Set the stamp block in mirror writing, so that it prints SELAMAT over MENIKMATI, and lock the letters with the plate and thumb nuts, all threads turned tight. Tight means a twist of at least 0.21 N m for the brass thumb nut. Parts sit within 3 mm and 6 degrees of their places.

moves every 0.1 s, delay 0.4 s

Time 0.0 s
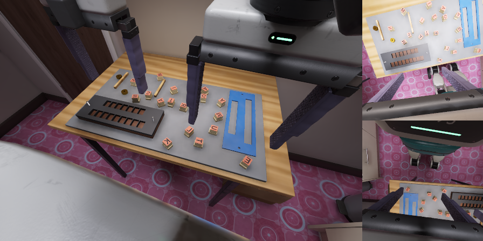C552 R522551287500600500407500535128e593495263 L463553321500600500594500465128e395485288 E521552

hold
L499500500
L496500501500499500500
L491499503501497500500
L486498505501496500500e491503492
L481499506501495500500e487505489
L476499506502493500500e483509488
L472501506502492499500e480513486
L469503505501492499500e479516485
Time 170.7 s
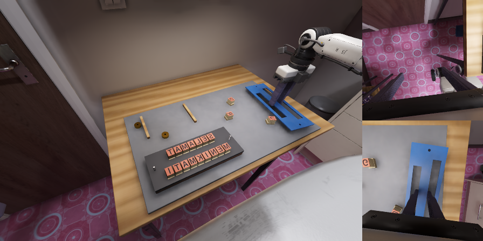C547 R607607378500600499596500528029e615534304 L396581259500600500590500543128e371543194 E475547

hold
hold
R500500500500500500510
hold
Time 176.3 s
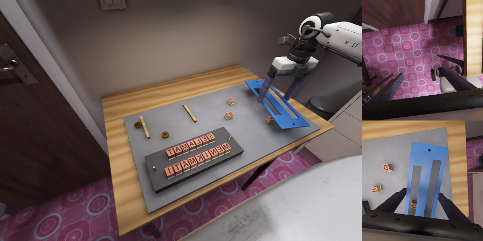C547 R591595367501600501600499504107e621533297 L396581259500600500590500543128e371543194 E475547

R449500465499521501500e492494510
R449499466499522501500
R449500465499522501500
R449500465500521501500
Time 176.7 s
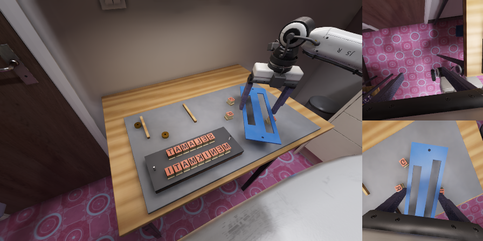C547 R572595353501600501597499475107e621533297 L396581259500600500590500543128e371543194 E475547

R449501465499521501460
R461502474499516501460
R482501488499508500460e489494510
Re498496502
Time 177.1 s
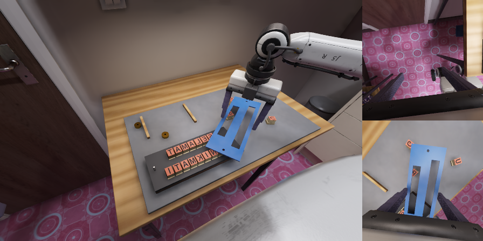C547 R549595338500600501583500444097e616531303 L396581259500600500590500543128e371543194 E475547

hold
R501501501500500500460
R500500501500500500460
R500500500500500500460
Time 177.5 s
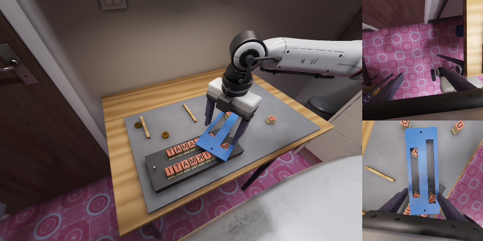C547 R534595327500600501568500427090e607529312 L396581259500600500590500543128e371543194 E475547

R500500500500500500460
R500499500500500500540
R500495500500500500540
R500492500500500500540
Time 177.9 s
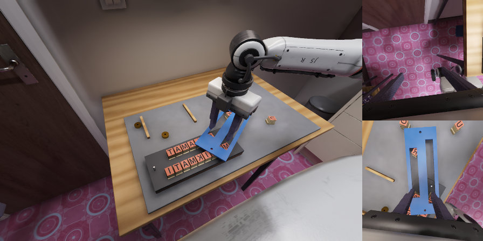C547 R534595327500600500568500427057e607529312 L396581259500600500590500543128e371543194 E475547

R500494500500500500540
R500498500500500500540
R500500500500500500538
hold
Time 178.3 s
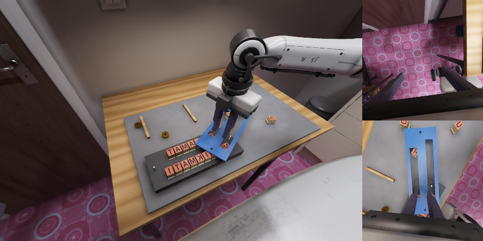C547 R534593327500600500568500427051e607529312 L396581259500600500590500543128e371543194 E475547

hold
hold
hold
hold
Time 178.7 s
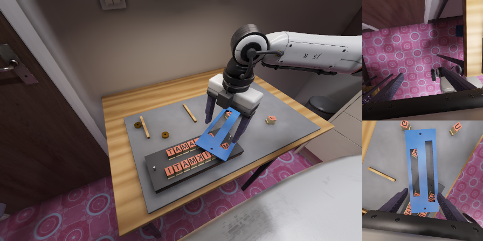C547 R534592327500600500568500427108e607529312 L396581259500600500590500543128e371543194 E475547

R512502514500494500500
R523505528500488500500
R526506531499486500500
R523505528500488500500
R514503517501493500500
hold
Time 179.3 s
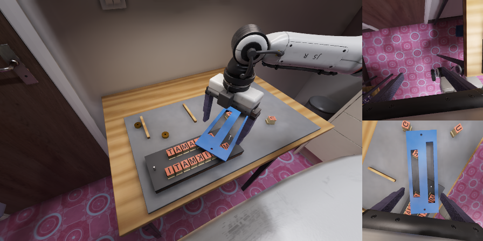C547 R537593332500600500573500431121e610530309 L396581259500600500590500543128e372543195 E475547

hold
hold
hold
hold
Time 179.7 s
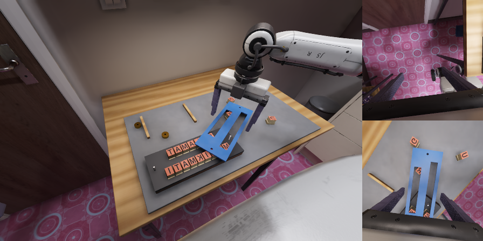C547 R545595341500600500582500442121e612531307 L396581259500600500590500543128e371543194 E475547

R499504500496500503500
R498508499493500507500
R499511499
R499510499
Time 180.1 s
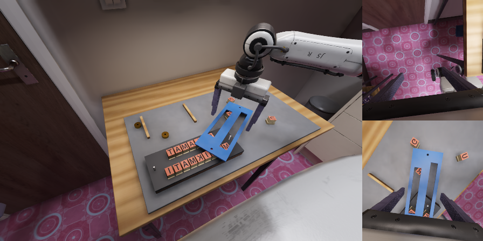C547 R545595341500600500582500442121e612531307 L396581259500600500590500543128e371543194 E475547

R499508499500500500500
R500506500
R500505500
R500503499
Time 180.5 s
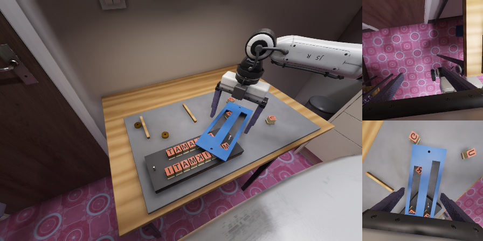C547 R544599341494600494582501442121e613532306 L396581259500600500590500543128e371543194 E475547

hold
hold
R500500500500500500460
R500500500500500500460
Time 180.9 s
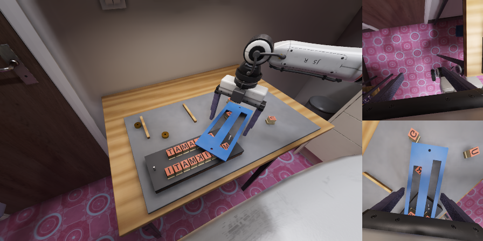C547 R544601340494600494582502442121e613533306 L396581259500600500590500543128e371543194 E475547

R500500500500500500460
hold
R500500500500500500460
R500500500500500500490
R500500500500500500490
R500500500500500500490
